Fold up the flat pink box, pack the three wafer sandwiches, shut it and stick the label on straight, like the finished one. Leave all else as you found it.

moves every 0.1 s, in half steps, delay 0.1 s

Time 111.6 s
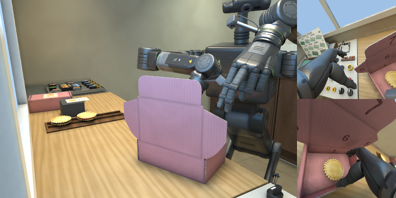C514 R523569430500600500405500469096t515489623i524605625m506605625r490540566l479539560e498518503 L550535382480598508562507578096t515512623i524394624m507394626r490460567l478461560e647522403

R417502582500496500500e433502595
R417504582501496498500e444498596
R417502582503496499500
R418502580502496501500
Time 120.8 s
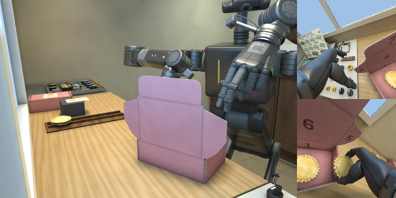C514 R509569443500600501406500465082t515499625i524595625m506595625r490542559l478541554e488518517 L550535382480598508562507578096t515512623i524394624m507394626r490460567l478461560e647522403

R584494421498506499500e568498396
R579502427e570498408
R564514436499504502500
R539542456
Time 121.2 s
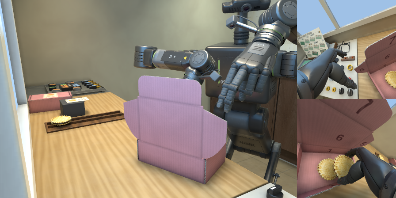C514 R525570428500600501405500468082t515499625i524595625m506595625r490542559l478541554e501518499 L550534382480598508562507578096t515512623i524394624m507394626r490460567l478461560e647522403

R515564476
R499570491
R497560497498500499500
R498544499
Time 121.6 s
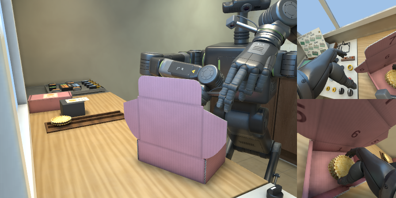C514 R526583424500600501405500469082t515499625i524595625m506595625r490542559l478541554e504526496 L549535382480598508562507578096t515512623i524394624m507394626r490460567l478461560e647522403

R500530500t500504500m500497500
R499514502t500501500i500499500m500499500
Rt500499500i500501500m500501500
Rt500499500i500502500m500502500
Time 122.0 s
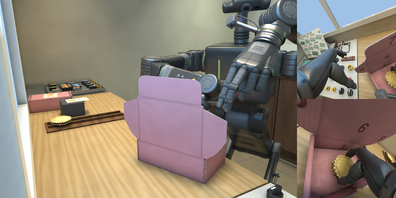C514 R526587424500600500405500469083t515497624i524595625m506596625r490542559l478541554e505529495 L550534382480598508562507578096t515512623i524394624m507394626r490460567l478461560e647522403

R499498502t500499500i500503500m500502500
Rt500498500i500503500m500503500
Rt500494500i500506500m500506500r500500501l500500501
Rt500494499i500506499m500507500r500499503
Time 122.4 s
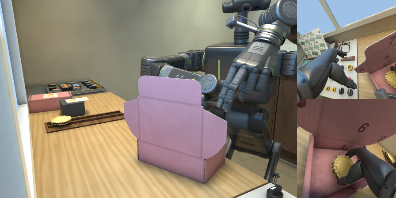C514 R526587424500600500405500469091t515494624i524600625m506600626r490542560l478541554e505529495 L550535382480598508562507578096t515512623i524394624m507394626r490460567l478461560e647522403

Rt500496499r500498503l500500503
Rr500498503l500500502
Rt500499500i500503499r500499503
Rl500500502
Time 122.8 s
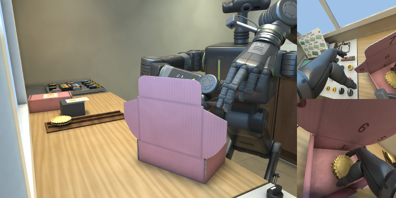C514 R526587424500600500405500469096t515490624i524600626m506604626r490539564l478541556e505529495 L550535382480598508562507578096t515512623i524394624m507394626r490460567l478461560e647522403

hold
Rr500501501l501498503
Rr500501501
Rl500499501
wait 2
Rl501500500
R498498504
R498498506
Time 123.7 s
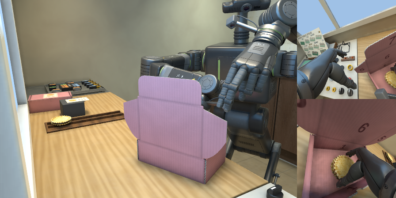C514 R526587424500600500405500469096t515489623i524602625m506604625r490540566l479539560e505529495 L550535382480598508562507578096t515512623i524394624m507394626r490460567l478461560e647522403

R496498505
hold
hold
hold
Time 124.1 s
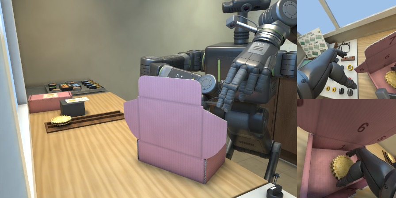C514 R526587424500600500405500469096t515489624i524602625m506604625r490540566l479539560e504529496 L550535382480598508562507578096t515512623i524394624m507394626r490460567l478461560e647522403

R502470505e500478500
R503442508e500462500
R502414510
R499412517
R471432533
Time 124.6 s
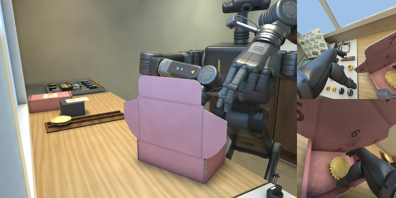C514 R526576425500600500405500469096t515489624i524602625m506604625r490540566l479539560e503521497 L550535382480598508562507578096t515512623i524394624m507394626r490460567l478461560e647522403

R438462549500498500500
R411488562500496500500e436492579
R400498566e435494590
R398502570500496500500e439500598
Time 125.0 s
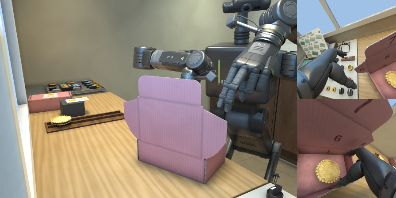C514 R514569434500600500405500467096t515489624i524602625m506604625r490540566l479539560e492518511 L549535382480598508562507578096t515512623i524394624m507394626r490460567l478461560e647522403

R401502569500496500500e448504597
R400502570500496500500e455504600
R398502570500496500500
R397502569500496500500
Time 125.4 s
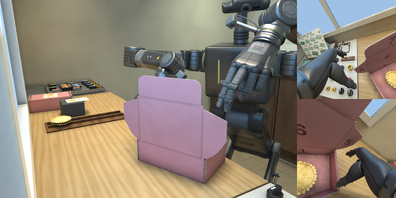C514 R494570448500600500406500465096t515489624i524602625m506604625r490540566l479539560e482519531 L550534382480598508562507578096t515512623i524394624m507394626r490460567l478461560e647522403

R399502568500494500500
R400502566
R399502568502496501500e489504591
R401500569502496501500e496500581
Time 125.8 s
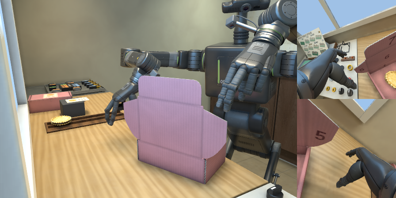C514 R473571461500600500408500462096t515489624i524602625m506604625r490540566l479539560e478521550 L549535382480598508562507578096t515512623i524394624m507394626r490460567l478461560e647522403

R401500569500496500500
R402500567500496500500
R399502568499496502500
R402502567499496502500
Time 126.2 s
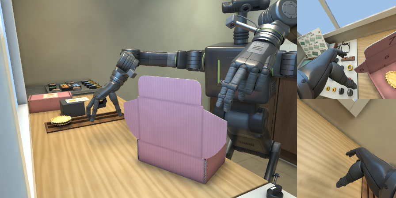C514 R453571474500600501409501459096t515489624i524602625m506604625r490540566l479539560e479523565 L549534382480598508562507578096t515512623i524394624m507394626r490460567l478461560e647522403

R401502569500496500500
R399500568500496500500e509502545
R402500567499496502500e506500531
R402500567499496502500e504502521
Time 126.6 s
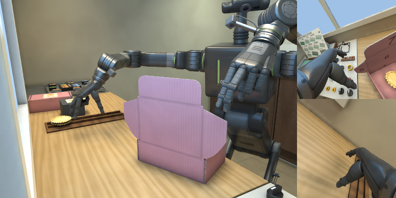C514 R433572487500600500410501456096t515489624i524602625m506604625r490540566l479539560e480524574 L549535382480598508562507578096t515512623i524394624m507394626r490460567l478461560e647522403

R402500567500496500500e504504515
R399502568500496500500
R403500565499496502500
R408502563499496502500
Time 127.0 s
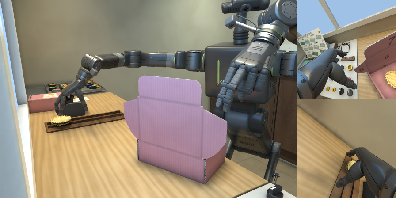C514 R412573500501600500411501454096t515489624i524602625m506604625r490540566l479539560e480525575 L549534382480598508562507578096t515512623i524394624m507394626r490460567l478461560e647522403

R419500557499496502500
R444498539
R472496521501498503500
R492496508
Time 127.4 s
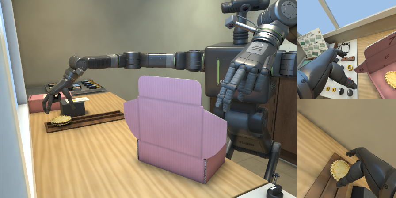C514 R398574510501600500412500452096t515489624i524602625m506604625r490540566l479539560e480526572 L549534382480598508562507578096t515512623i524394624m507394626r490460567l478461560e647522403

hold
hold
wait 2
R503496499
R504512502500494500500
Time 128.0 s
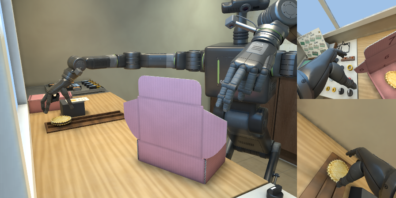C514 R397574511500600500413500451096t515489624i524602625m506604625r490540566l479539560e480526572 L549534382480598508562507578096t515512623i524394624m507394626r490460567l478461560e647522403

R508540508500482500500
R509556510500480500500
R508546508500486500500
R504530502
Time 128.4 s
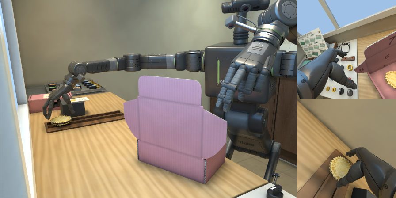C514 R398583512500600500418500442096t515489624i524602625m506605625r490540566l479539560e480530573 L549534382480598508562507578096t515512623i524394624m507394626r490460567l478461560e647522403

R503522499e500502496
R504516500
R502506501
R504500502
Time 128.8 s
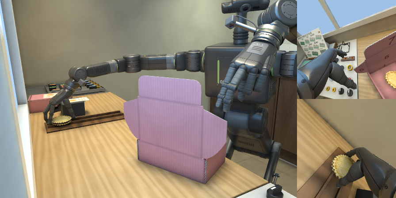C514 R398587512500600500419500442096t515489624i524602625m506605625r490540566l479539560e480530573 L549534382480598508562507578096t515512623i524394624m507394626r490460567l478461560e647522403

hold
Rt500508501i500496500m500495500
R502496501t500514501i500491500m500489500
Ri500492500m500488500
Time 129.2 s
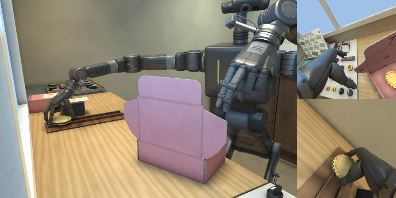C514 R398587512500600500418500442087t515497625i524597627m506599625r490540566l479539560e480530573 L549534382480598508562507578096t515512623i524394624m507394626r490460567l478461560e647522403

Rt500499500i500506498m500501500
Rt500502501i500505500m500503500r500500499l500500499
Rt500504501m500501500r500500497l500500497
Rt500507501i500496501m500496500
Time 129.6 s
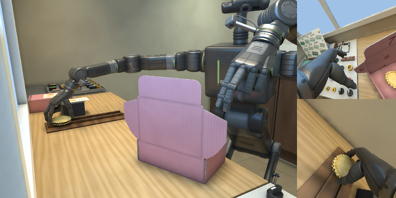C514 R398587512500600500419500442086t515499625i524601626m506598626r490540565l479539558e480530573 L549534382480598508562507578096t515512623i524394624m507394626r490460567l478461560e647522403

Rr500500497l500500497
Rr500500497l500500498
Rt500505500i500499500l500501498
R503488499r500501498l500501498
R503474499
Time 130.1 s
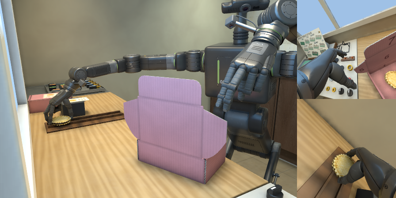C514 R398587512500600500418500442083t515500625i524599626m506597625r490540561l478540555e480530573 L549534382480598508562507578096t515512623i524394624m507394626r490460567l478461560e647522403

R503460499r500501499
R504452502
R504448502
R504450502
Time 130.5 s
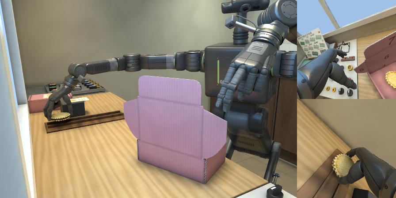C514 R398580512500600500418500442083t515501625i524599626m506597625r490541560l478540554e480528573 L549534382480598508562507578096t515512623i524394624m507394626r490460567l478461560e647522403

R503458499
R503474499
R503486499
hold
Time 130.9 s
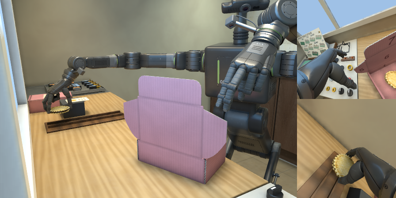C514 R398573512500600500418500442083t515501625i524599626m506597625r490541560l478540554e480526573 L549534382480598508562507578096t515512623i524394624m507394626r490460567l478461560e647522403

hold
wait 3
R505496498
hold
hold
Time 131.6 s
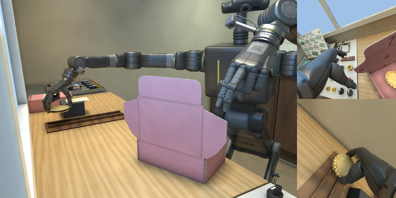C514 R398573512500600500419500442083t515501625i524599626m506597625r490541560l478540554e480526573 L549534382480598508562507578096t515512623i524394624m507394626r490460567l478461560e647522403

R504496502
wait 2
R541494474500502500500
R581494448500506500500
R606492430500506500500e508490527
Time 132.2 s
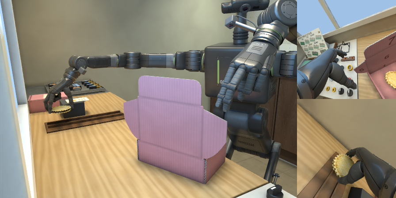C514 R405573507500600500418500443083t515501625i524599626m506597625r490541559l478540554e481526576 L549534382480598508562507578096t515512623i524394624m507394626r490460567l478461560e647522403

R604490434500508500500e503488512
R603490433500508500500
R603494433500508500500
R601494432498506499500
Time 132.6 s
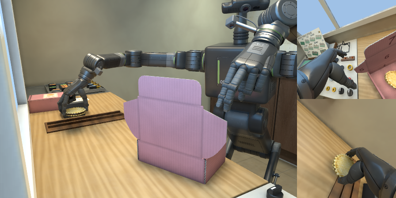C514 R425572494499600500415500448083t515501625i524599626m506597625r490541559l478540554e481525578 L549534382480598508562507578096t515512623i524394624m507394626r490460567l478461560e647522403

R603494431498506499500
R605492432500506500500e492490464
R605492432501506498500e490486448
R603492433501506498500e490488441
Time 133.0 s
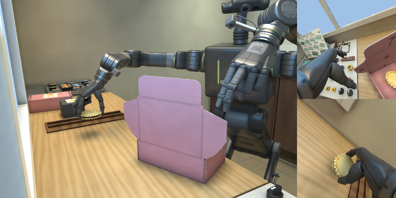C514 R445571480499600500413499451083t515501625i524599626m506597625r490541559l478540554e480523571 L549534382480598508562507578096t515512623i524394624m507394626r490460567l478461560e647522403

R603494433501508498500e492488433
R603494433500508500500
R602494435500506500500
R603494433500506500500
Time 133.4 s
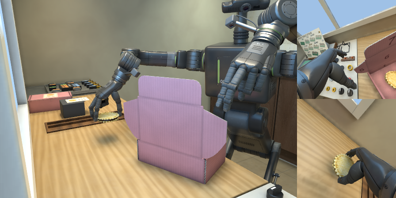C514 R466570467500600500410500456083t515501625i524599626m506597625r490541559l478540554e478521557 L549534382480598508562507578096t515512623i524394624m507394626r490460567l478461560e647522403

R600494434500506500500e505490407
R600494434500506500500e512488401
R602494435501506498500e519490395
R603492433501508498500e526492394
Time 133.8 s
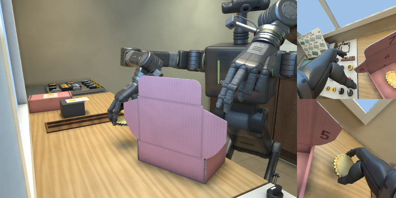C514 R486570454500600500408500460083t515501625i524599626m506597625r490541559l478540554e480519538 L549534382480598508562507578096t515512623i524394624m507394626r490460567l478461560e647522403

R602494435500508500500e535490393
R604492434498506499500e543490394
R604494436500506500500
R601494437500506500500
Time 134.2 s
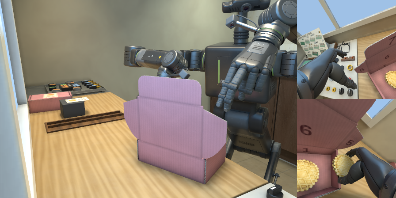C514 R506569440500600500406500465083t515501625i524599626m506597625r490541559l478540554e488518517 L550535382480598508562507578096t515512623i524394624m507394626r490460567l478461560e647522403

R597494435500506500500
R591502439498506499500e566500411
R580512445498506499500
R549538462
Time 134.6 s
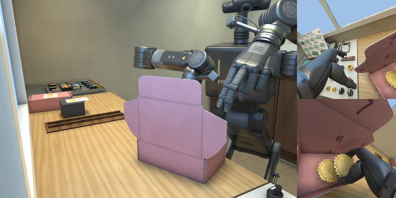C514 R524570428500600500405500469083t515501625i524599626m506597625r490541559l478540554e501518499 L550535382480598508562507578096t515512623i524394624m507394626r490460567l478461560e647522403

R519558476
R498558490
R497542497
R499528502
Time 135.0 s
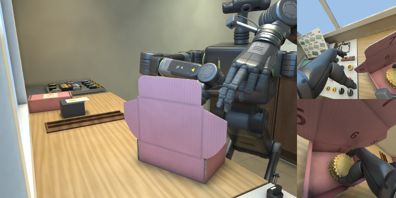C514 R526580424500600500405500469083t515501625i524599626m506597625r490541559l478540554e504525496 L549535382480598508562507578096t515512623i524394624m507394626r490460567l478461560e647522403

R501522503t499504500i499500500
R499512502t500501500i499500500m500499500
R499504502t500499500i500501500m500501500
Rt500499500i501501500m500502500
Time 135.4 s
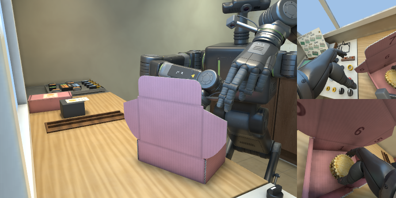C514 R526584424500600500405500469084t515500625i523600626m506598625r490541559l478540554e504527496 L550534382480598508562507578096t515512623i524394624m507394626r490460567l478461560e647522403

Rt500498500i501502500m500502500
Rt500497500i500502499m500503500
Rt500492499i500504499m500506500r500500502l500500501
Rt500492499m500505500l501499503
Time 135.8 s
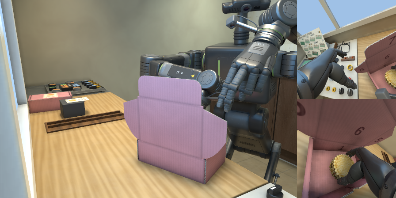C514 R526584424500600500405500469092t515495624i524602625m506602626r490541560l478540554e504527496 L550535382480598508562507578096t515512623i524394624m507394626r490460567l478461560e647522403

Rl501498503
Rr500500502l501498503
Rl500500502
Rr499500502l500500502
Rr499500502
Rl500500501
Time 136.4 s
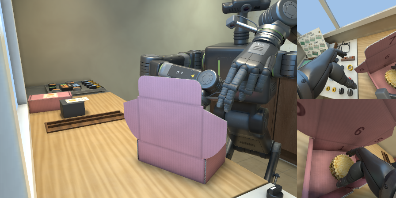C514 R526584424500600500405500469096t515489623i524605625m506605625r490541564l479539559e504527496 L550535382480598508562507578096t515512623i524394624m507394626r490460567l478461560e647522403

Rr500500502
Rr500499501
hold
Rr500499501
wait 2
R497498503
R496498505
hold
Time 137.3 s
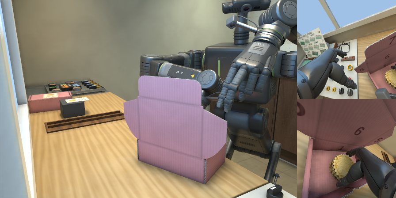C514 R526584424500600500405500469096t515489623i524605625m506605625r490540566l479539559e504527496 L550535382480598508562507578096t515512623i524394624m507394626r490460567l478461560e647522403

hold
R501498503
hold
R501484503
R502458505e503472499
R501432509500498500500t500509501i500495501m500495500
